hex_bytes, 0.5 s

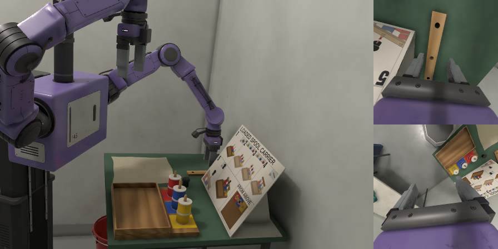R -130 214 1038, 0 100 0, 29 0 96, 94. L 176 704 1593, 0 100 0, -25 0 97, 58. Base. Camera 1569, 3 32 95, 99 -10 0

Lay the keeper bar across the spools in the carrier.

8008008008008008000007FA7FC80B80080E7FE62E800800800
